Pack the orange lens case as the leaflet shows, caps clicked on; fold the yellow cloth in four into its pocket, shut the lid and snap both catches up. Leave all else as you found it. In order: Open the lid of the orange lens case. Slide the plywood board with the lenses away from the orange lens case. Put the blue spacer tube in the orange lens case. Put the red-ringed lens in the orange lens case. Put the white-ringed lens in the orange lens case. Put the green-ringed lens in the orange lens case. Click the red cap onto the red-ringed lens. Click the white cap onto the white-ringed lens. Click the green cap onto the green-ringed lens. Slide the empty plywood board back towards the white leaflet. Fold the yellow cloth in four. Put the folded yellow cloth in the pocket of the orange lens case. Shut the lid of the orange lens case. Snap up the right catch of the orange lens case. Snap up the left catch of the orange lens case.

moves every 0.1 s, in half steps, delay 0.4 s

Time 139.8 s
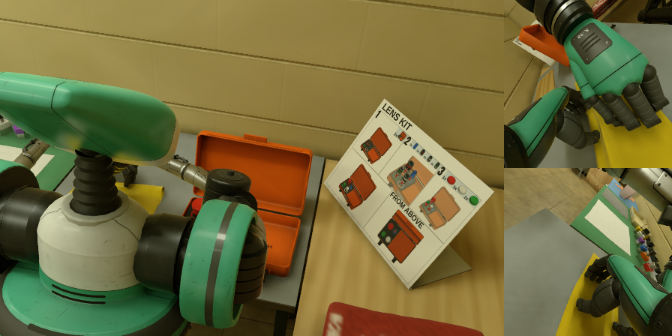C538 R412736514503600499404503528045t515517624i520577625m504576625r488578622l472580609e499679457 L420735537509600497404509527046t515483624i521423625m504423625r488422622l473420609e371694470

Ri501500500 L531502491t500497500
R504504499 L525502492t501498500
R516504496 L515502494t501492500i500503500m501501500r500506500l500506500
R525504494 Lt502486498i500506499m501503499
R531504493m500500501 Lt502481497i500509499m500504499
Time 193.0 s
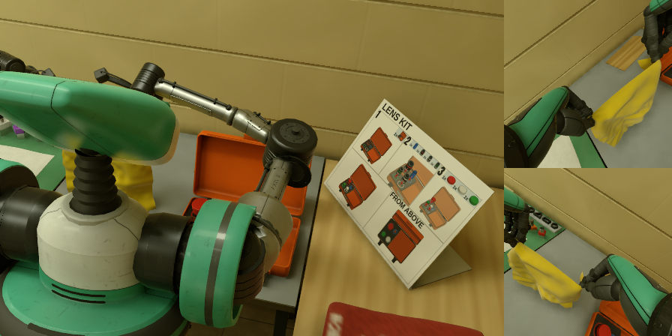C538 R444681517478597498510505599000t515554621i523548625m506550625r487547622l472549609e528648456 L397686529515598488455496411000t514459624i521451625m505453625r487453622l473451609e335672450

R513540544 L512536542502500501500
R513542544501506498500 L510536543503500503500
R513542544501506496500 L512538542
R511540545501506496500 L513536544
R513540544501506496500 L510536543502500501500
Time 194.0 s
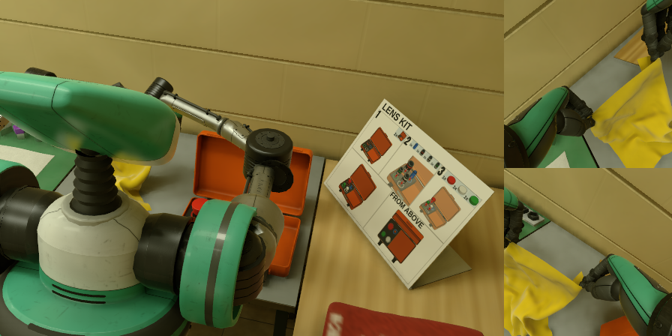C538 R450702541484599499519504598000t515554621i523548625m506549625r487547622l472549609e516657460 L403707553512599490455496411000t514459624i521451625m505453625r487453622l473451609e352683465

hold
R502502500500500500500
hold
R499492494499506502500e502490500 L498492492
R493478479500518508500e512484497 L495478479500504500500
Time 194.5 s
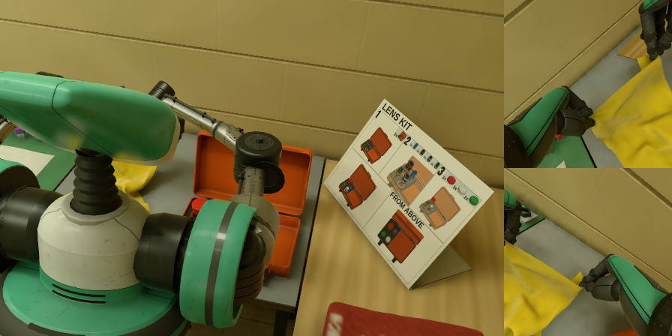C538 R451706545486599499521504598000t515554621i523548625m506549625r487547622l472549609e514658460 L404710557510599491455496411000t514459624i521451625m505453625r487453622l473451609e354683466

R488468468501528512500 L493468469500506500500
R487464464501530512500 L491466463500506500500
R488464466499530513500 L493464463
R490460465499530513500 L492460465498506499500
R489458463499530513500 L490458465498506499500
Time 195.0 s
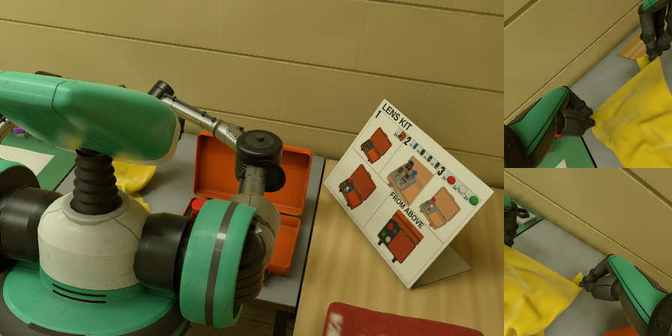C538 R450704543482598501529505596000t515554621i523548625m506549625r487547622l472549609e516656460 L404708555510599491454497411000t514459624i521451625m505453625r487453622l473451609e351682464

R491456463499530513500 L488456466500506500500
R491456461499530515500 L489456463500506500500
R491458461499528513500e502480500 L489456463500506500500
R491460461499528513500e498480500 L489460463498506500500
R491460461499530513500e500482498 L491460461498506500500
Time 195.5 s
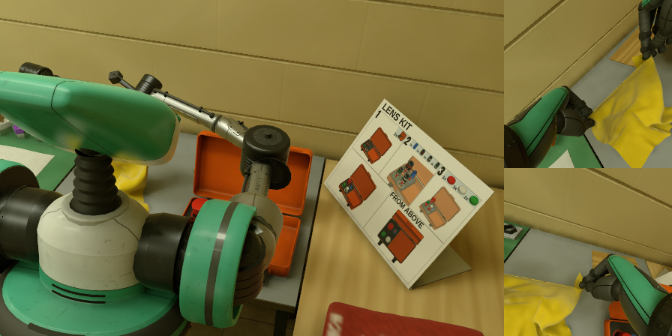C538 R447695535472596506551509586000t515554621i523548625m506549625r487547622l472549609e517654460 L402699546510599490450497413000t513459624i521451625m505453625r487453622l473451609e346680461

R490460459499530515500 L491460461500506500500
R490460459499530513500 L488460460500506500500
R490462459497530513500e494482499 L489460462
R488460460497528513500e495470497 L489458462498506500500
R490462459499528513500e497460495 L491462461498506500500
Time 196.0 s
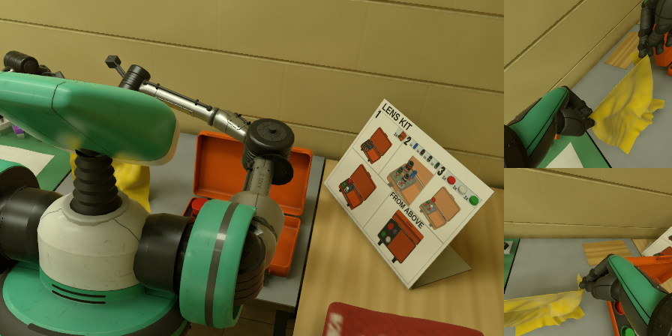C538 R444683524463591516572518567000t515555621i523548625m506550625r487547622l472549609e518649459 L399687536509599490446497416000t513459624i521451625m505453625r487453622l473451609e340675456

R490462459499530513500e496458493 L491462463500506498500
R493472469498524511500e498464492 L493470471
R496486484e495482497 L496484484
hold
L500502502498502500500
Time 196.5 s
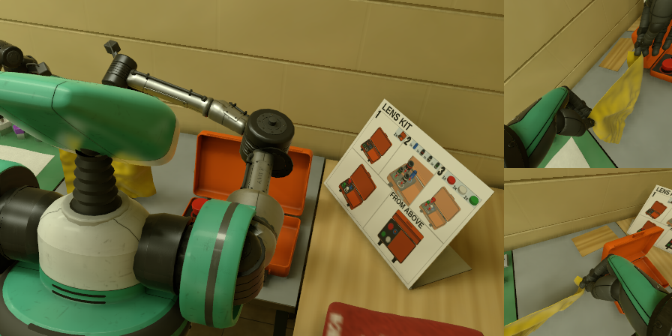C538 R442674515458587525583527549000t516554621i523548625m506549625r487547622l472549609e517643459 L396678526509599489442496419000t513459624i521451625m505452625r487453622l473451609e336671452

hold
hold
hold
hold
R502500500500502500500
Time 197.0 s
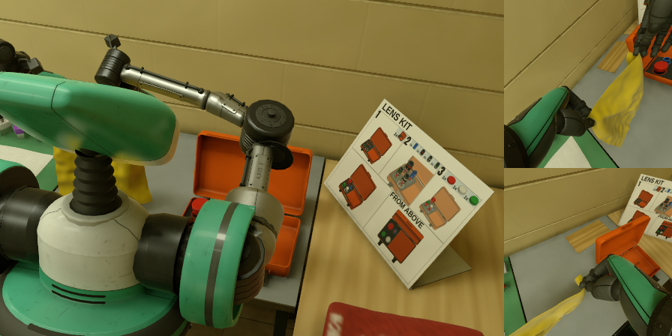C538 R441670511456585529586531540000t516554621i523548625m506549625r487547622l472549609e517639458 L396674523509599489440496420000t513459624i521451625m505452625r487453622l473451609e334669450

hold
R500498500
hold
hold
hold
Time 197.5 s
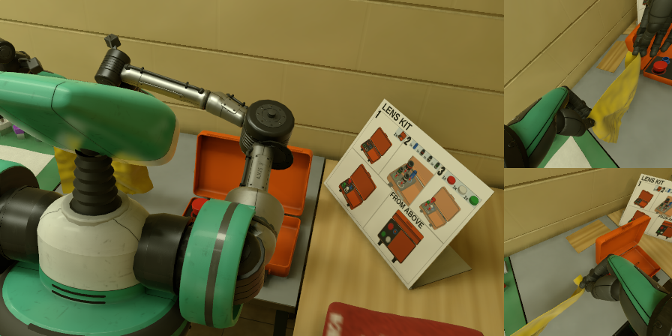C538 R441670511456585529586531539000t516554621i523548625m506549625r487547622l472549609e517639458 L396674522509599489440496420000t513459624i521451625m505452625r487453622l473451609e334669450

hold
hold
hold
hold
hold
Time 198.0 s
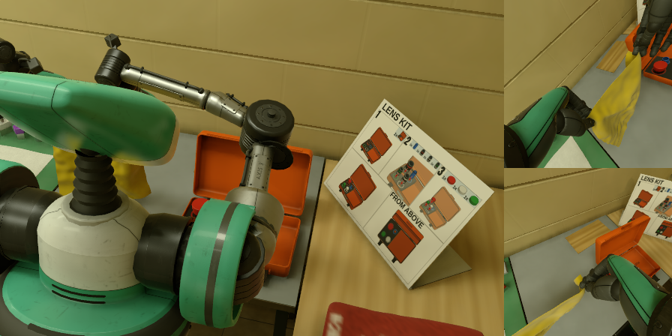C538 R441670511456585529587531539000t516554621i523548625m506549625r487547622l472549609e517639458 L396674522509599489440496420000t513459624i521451625m505452625r487453622l473451609e334669450

hold
hold
hold
hold
hold
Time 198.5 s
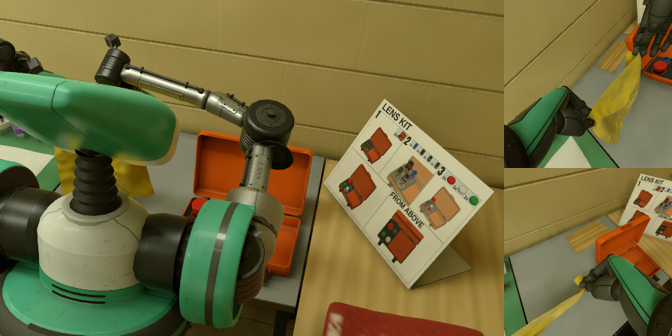C538 R441670511456585529587531539000t516554621i523548625m506549625r487547622l472549609e517639458 L396674522509599489440496420000t513459624i521451625m505452625r487453622l473451609e334669450

hold
hold
hold
hold
hold
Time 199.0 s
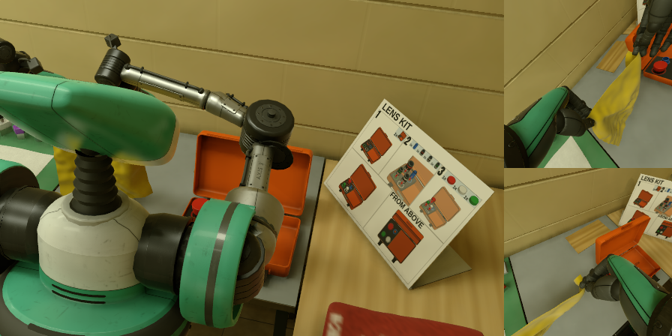C538 R441670511456585529587531539000t516554621i523548625m506549625r487547622l472549609e517639458 L396674522509599489440496420000t513459624i521451625m505452625r487453622l473451609e334669450

hold
hold
hold
hold
hold
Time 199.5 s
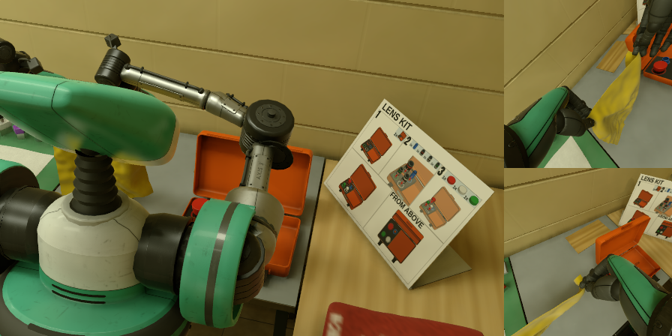C538 R441670511456585529587531539000t516554621i523548625m506549625r487547622l472549609e517639458 L396674522509599489440496420000t513459624i521451625m505452625r487453622l473451609e334669450

hold
hold
hold
hold
hold
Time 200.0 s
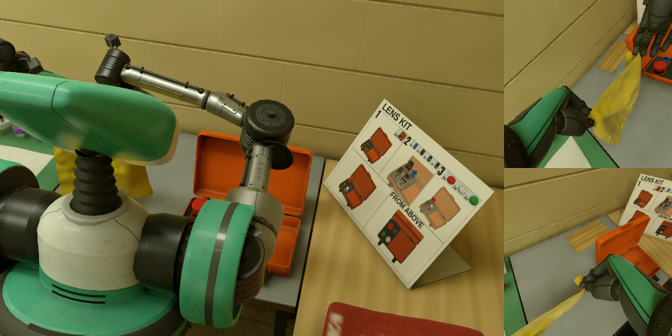C538 R441670511456585529587531539000t516554621i523548625m506549625r487547622l472549609e517639458 L396674522509599489440496420000t513459624i521451625m505452625r487453622l473451609e334669450

hold
R491500478500500500500e501478494 L499502496
R479500454e494470493 L496506493502498500500
R474498442500498498500e491458490 L496508491502496500500
R475504444500498498500e490470492 L496514491500496500500
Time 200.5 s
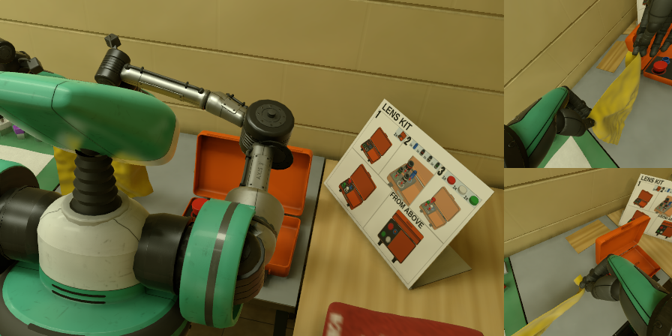C538 R441670511456585529587531539000t516554621i523548625m506549625r487547622l472549609e517639458 L396674522509599489440496420000t513459624i521451625m505452625r487453622l473451609e334669450

R481514463e493482496 L497524495
R492536481 L498542500500498500500
R502536508498498499500 L500540510500496500500
R510536526 L504536518
R516526541500498500500 L508526525500498500500
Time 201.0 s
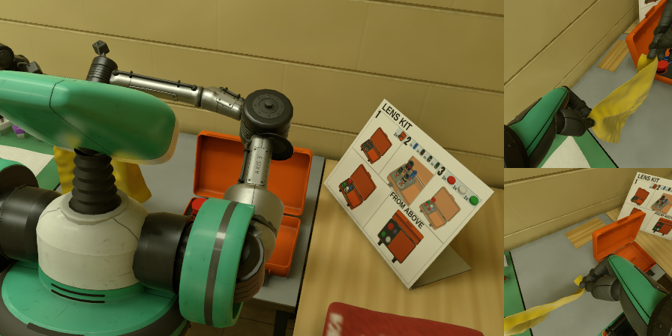C538 R435670499456585529586530541000t516554621i523548625m506549625r487547622l472549609e516631456 L395677521510599489442497419000t513459624i521451625m505452625r487453622l473451609e331667446

R518516551 L511518528500498500500
R522510557 L510514533500496502500
R522512557500498498500 L508514533
R519514555 L510516535502496500500
R519518553 L510518535
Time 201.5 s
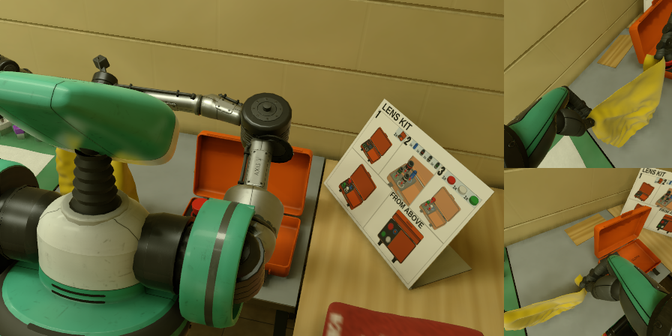C538 R437679503456585528586530542000t516554621i523548625m506549625r487547622l472549609e517635457 L395686524510599489444497417000t513459624i521451625m505452625r487453622l473451609e332669446

R518526549 L511522537500496500500
R515530548502498500500 L511526538
R515532548 L512528540502498501500
R515534548 L509530539502498501500
R515534546 L509530539502496500500
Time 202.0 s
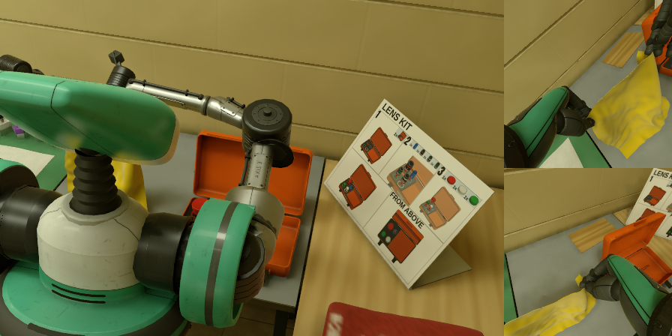C538 R442682518456586527585530543000t516554621i523548625m506549625r487547622l472549609e517639458 L398690533510599490446497416000t513459624i521451625m505452625r487453622l473451609e338675453

R513536546500498498500 L512530540
R513536544 L512532540500496500500
R512540542 L511534538
R514540540502498500500 L511536538502496501500
R514542540 L511536538
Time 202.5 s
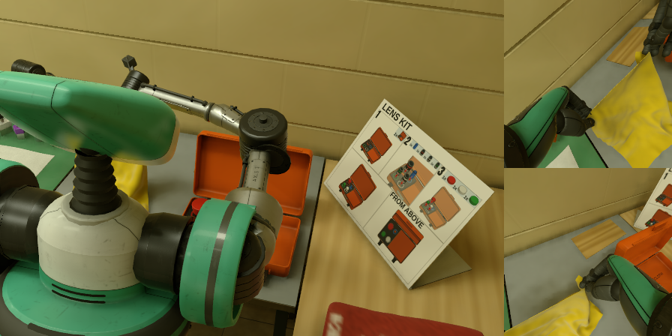C538 R446692532456586527585529544000t516554621i523548625m506549625r487547622l472549609e515646459 L401698545510599490449496414000t513459624i521451625m505452625r487453622l473451609e346680461

R512542540 L511536538502496500500
R509538539e476534504 L509534537
R508524525e484526504 L506522523
hold
hold
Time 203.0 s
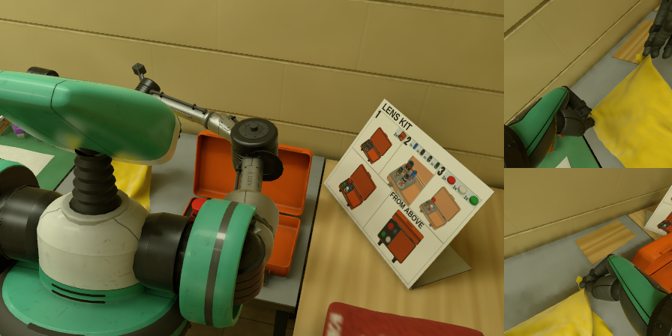C538 R449702542456586527584529545000t516554621i523548625m506549625r487547622l472549609e512651460 L403706554510599490451496413000t514459624i521451625m505452625r487453622l473451609e353683465

hold
R500498498500498498500
R500500500
hold
hold
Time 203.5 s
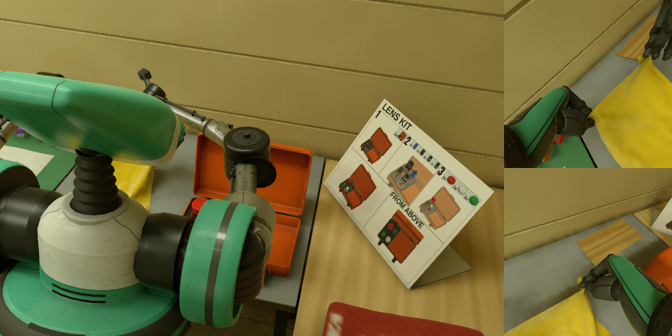C538 R450707548456586527584529545000t516554621i523548625m506549625r487547622l472549609e508656461 L405711559511599490452497412000t514459624i521451625m505452625r487453622l473451609e357684468

hold
hold
L500500500
hold
hold
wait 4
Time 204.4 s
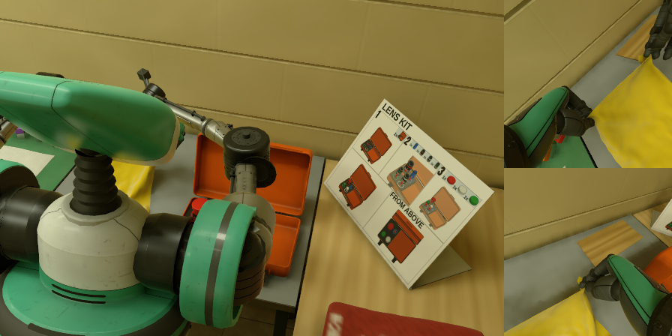C538 R450707548457586527584528546000t516554621i523548625m506549625r487547622l472549609e508656461 L404711559511599491452497412000t514459624i521451625m505452625r487453622l473451609e357684468

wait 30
R494500475497502497500 L494494477499504502500e479492489
R488502447494502493500 L491494455499508504500
R487510435494502491500 L489502443499510506500
R487518437494502491500 L489512443497510507500
R488526441492502492500 L487520446497510507500
R489530443492500492500 L488524447497510505500
R488536447492500492500 L488528449497510505500
R488540449492502492500e494508499 L490534451497510507500
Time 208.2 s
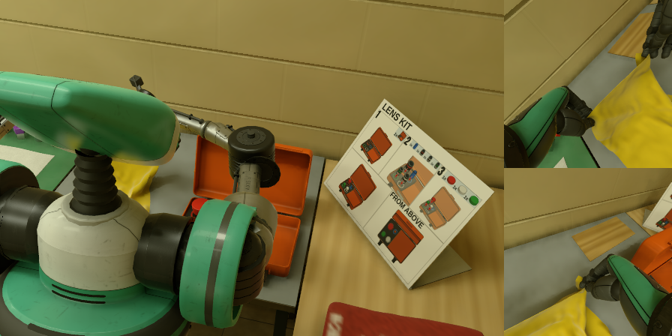C538 R448709536462589524586525544000t516554621i523548625m506549625r487547622l472549609e511656461 L402712549506599490447494416000t513459624i521451625m505452625r487453622l473451609e349683462

R488542451492502492500 L490538451497510507500
R489544453492502492500e488526501 L488540451497510507500
R489548455492502492500e487548499 L489542453497510505500
R488548458492502492500e485562495 L489546455497510505500
R489548462492502492500e482564492 L490548459497510507500
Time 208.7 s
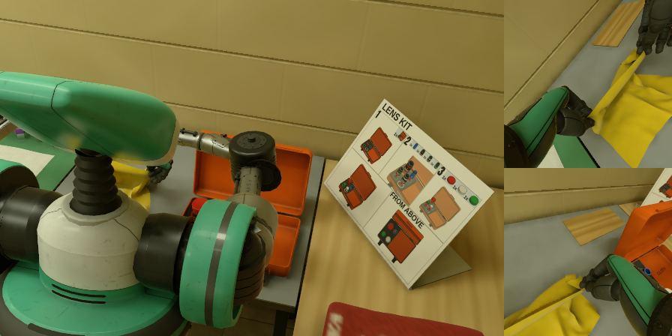C538 R446718523468592520588522541000t516554621i523548625m506549625r487547622l472549609e512658461 L400719537500599488441490420000t513459624i521451625m505452625r487453622l473451609e342683454

R490548465494502491500e481554490 L492546465499510506500
R493532479e486530493 L495530479
Re493510497
L500500498
R502500500498500500500
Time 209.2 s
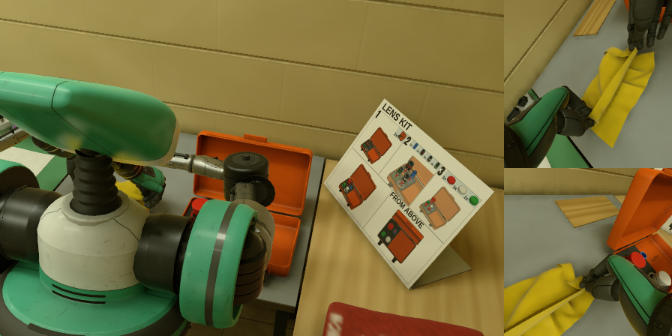C538 R443730512475596514590518539000t516554621i523548625m506549625r487547622l472549609e509670460 L397731526493599486434485426000t513459624i521451625m505452625r487453622l473451609e336681447

hold
hold
hold
hold
hold
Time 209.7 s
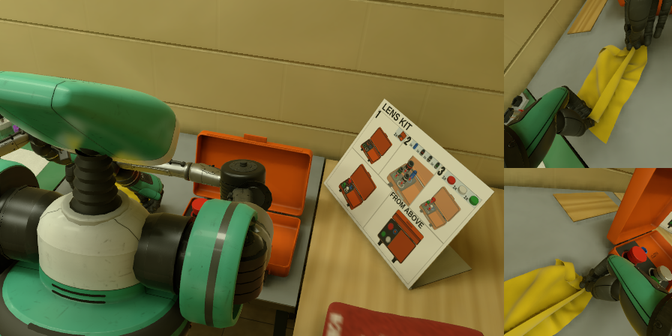C538 R442733510476596513591518538000t516554621i523548625m506549625r487547622l472549609e507674459 L396734524492599487433485427000t513458624i521451625m505452625r487453622l473451609e335680445

hold
hold
hold
hold
hold
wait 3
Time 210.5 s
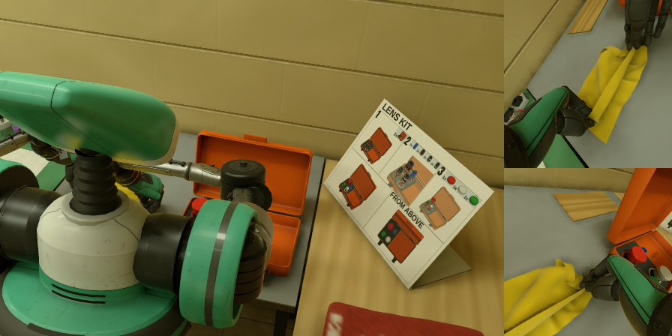C538 R442733510476596513591518538000t516554621i523548625m506549625r487547622l472549609e507674459 L396734524492599487433485427000t513458624i521451625m505452625r487453622l473451609e335680445

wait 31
R497498488 L498500492
R495500479m499490494 L496500484
R494502477t503517490i496486493m498495496r500503500l499504500 L496500482
R498504482t501502499i498495498m498498499l500504500 L496500484
R498504490t500483503i499508500m498507500r500508500l500509500
R499502496t501478503i499516501m499516502r500511500l501512500 L497500497498502500500
Rt501472504i499520501m499522503r500516500l500516500
Rt501470505i500518502m500518502r500516500l500511500 L500500500
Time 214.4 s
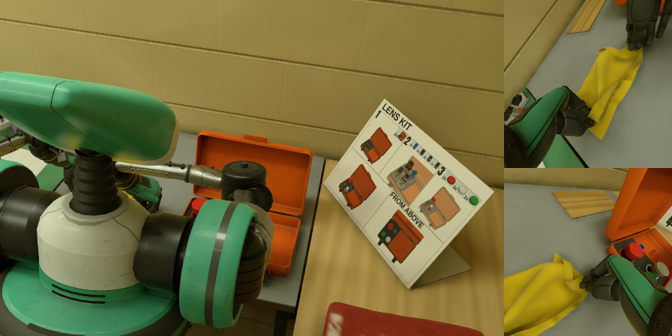C538 R442734507476596513591517538000t515555621i523547625m505549624r487549622l472551609e508675458 L396734521492599487433485427000t513459624i521451625m505452625r487453622l473451609e333678443

Rt501470507i501520504r500510500l500509500
Rt501487502i499509501m500504500r500506500l500506500
Rm500502500r500502500l500504500
Ri499502500
hold
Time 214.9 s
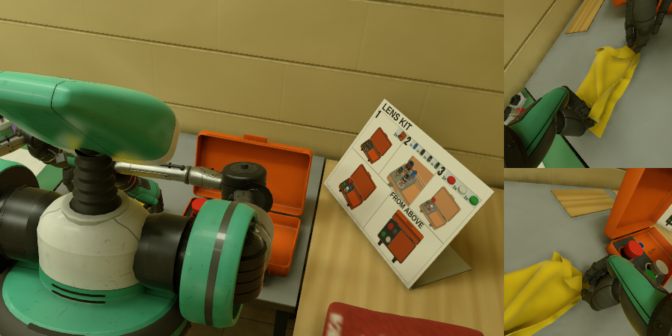C538 R441734506476596513591517538020t514531624i522564625m504568626r487568622l472568610e508675458 L396734520492599486433484428000t513459624i521451625m505452625r487453622l473451609e333678443

Rt500499500i500501500m500501500r500501500l500501500
R500498500t500497500i500503500m500503500r500503500l500503500
R500494500t500498500i500502500m500502500r500502500l500502500
R504482499t500497500i500503500m500503500r500503500l500503500
R506472499500498500500
R510470498501488498500t500497500i500503500m500503500r500502500l500502500
R512470497501476498500m500501500
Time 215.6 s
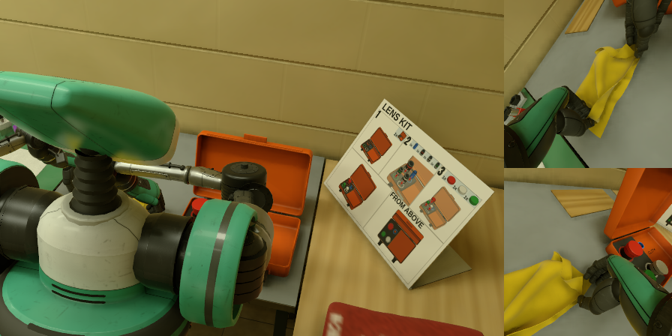C538 R441734506476596513591518538034t515522625i521571625m504571625r487572622l472574610e508675458 L396734520492599486433484428000t513459624i521451625m505452625r487453622l473451609e333678443

R512472497501470498500m500502500r500502500l500502500
R512474497501468498500m500501500e535474500
R512474497501468498500
R512474497501470498500
R506484499501482498500
